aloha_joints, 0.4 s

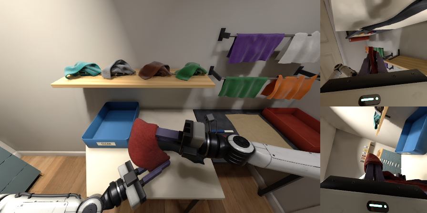R joints 59 55 -80 133 162 0 165, 370 52 316, 24 97 0, 17 -4 -99, 4. L joints 43 52 -101 126 105 32 -64, 363 -20 140, 56 -82 -7, 83 56 -1, 20. Torso joints 395. Base. Head 0 38. Camera 156 0 577, 79 0 -61, 0 -100 0
[0.744, 0.908, -1.759, 2.200, 1.838, 0.563, -1.109, 0.16, 1.032, 0.968, -1.397, 2.318, 2.824, -0.006, 2.881, 0.03, 0.395, 0.000, 0.000, 0.000, -0.002, 0.659]

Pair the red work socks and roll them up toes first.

[0.744, 0.908, -1.759, 2.200, 1.837, 0.564, -1.109, 0.08, 1.033, 0.968, -1.398, 2.318, 2.823, -0.005, 2.881, 0.03, 0.395, 0.000, 0.000, 0.000, -0.003, 0.659]
